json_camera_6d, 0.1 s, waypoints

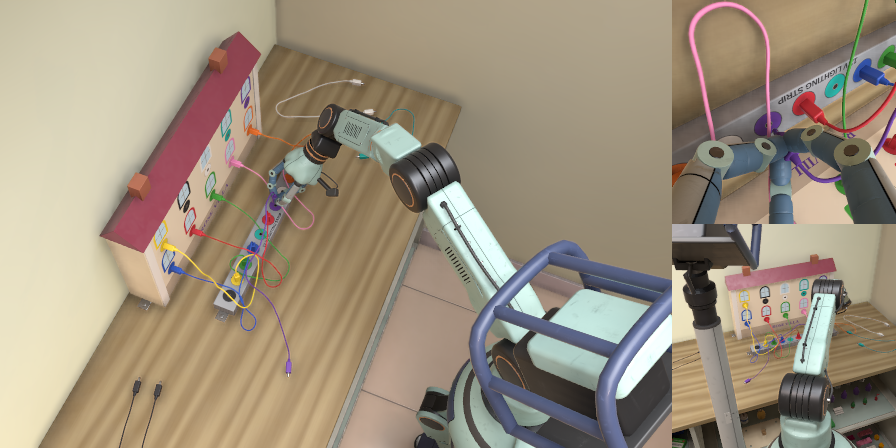R -136 -64 1820, -57 61 55, -71 -4 -70, 2, tips 0 -5 143, 9 2 144, -12 4 144. Base. Camera 2420, 4 -49 -87
{"arm": {"position": [-0.136, -0.064, 1.820], "rotation": [0.407, 0.792, -0.455, -0.712, -0.036, -0.701], "gripper": 0.002, "thumb": [0.000, -0.005, 0.143], "index": [0.009, 0.002, 0.144], "middle": [-0.012, 0.004, 0.144]}, "base": [0.000, 0.000, 0.000]}

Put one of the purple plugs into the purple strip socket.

{"arm": {"position": [-0.135, -0.063, 1.825], "rotation": [0.407, 0.797, -0.446, -0.713, -0.027, -0.700], "gripper": 0.025, "thumb": [0.000, 0.014, 0.129], "index": [-0.022, -0.013, 0.118], "middle": [0.019, -0.011, 0.119]}, "base": [0.000, 0.000, 0.000]}
